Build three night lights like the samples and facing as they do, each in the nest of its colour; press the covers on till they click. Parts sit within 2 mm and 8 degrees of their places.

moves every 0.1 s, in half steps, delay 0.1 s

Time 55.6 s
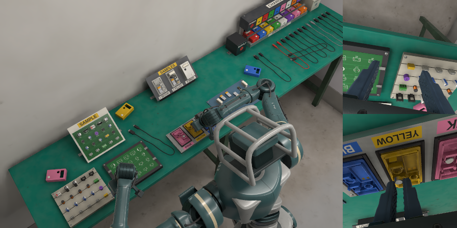C554 R521855492469586540420499440011e602811509 L439836398476596510421486440060e451805321

hold
hold
hold
R501502502
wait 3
R499502498497500499500
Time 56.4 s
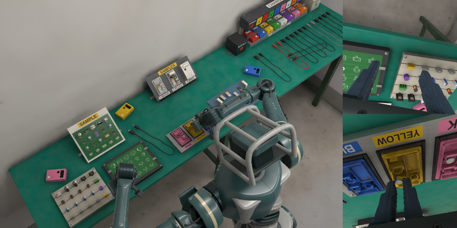C554 R521855492469586540420499440011e602811509 L439836398476596510421486440060e451805321

R499506498
R497512499
R500516500
R500514500
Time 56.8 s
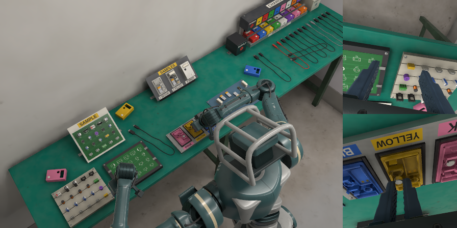C554 R521857492469587539420499440011e602812509 L439836398476596510421486440060e451805321

R500512500
hold
hold
hold
